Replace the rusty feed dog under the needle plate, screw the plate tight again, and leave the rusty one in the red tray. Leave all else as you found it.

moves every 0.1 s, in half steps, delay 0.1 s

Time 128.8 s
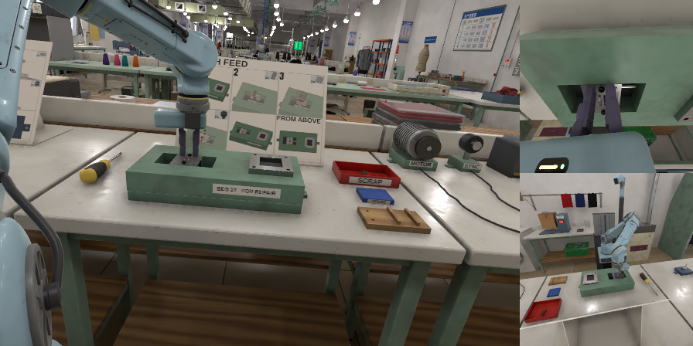C522 R466565421500600500592500538015e424484357

R495498505500382500500
R495498505500382500500
R495500503500382500500
R492500502500382500500
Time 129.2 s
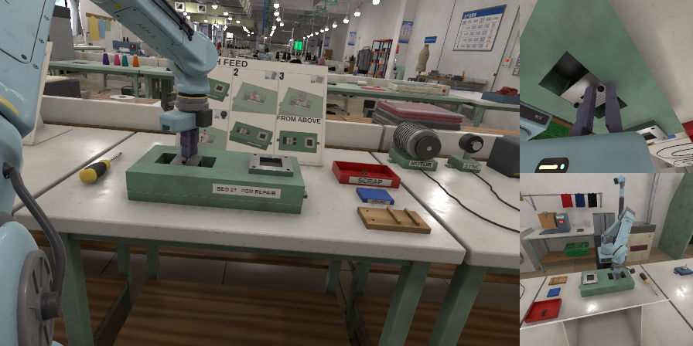C522 R465565422500600500527500596015e434477355

R492500500500382500500e535482492
R494500499500384500500
R493500497500384500500
R495498495500384500500
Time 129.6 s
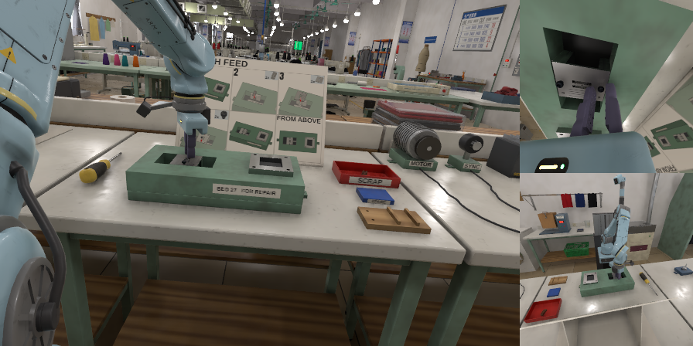C522 R463565421499600500442500582015e442473353

R494500493500382498500
R496500493500382498500
R498500492500380500500
R501500494500384500500
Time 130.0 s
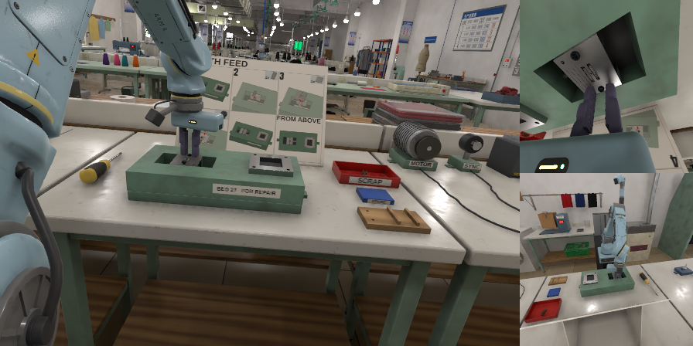C522 R462565420500600499400500505015e451470352

R503500493502384500500
R503500493500384500500
R505498493500384500500
R505500495500388500500
